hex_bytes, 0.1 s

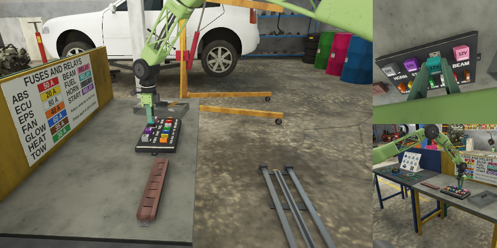R -172 443 998, 0 100 -1, 8 1 100, 28. Base. Camera 510, -1 42 91, 100 2 0

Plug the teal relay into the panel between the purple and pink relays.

7F980782F800800800FFF800800800
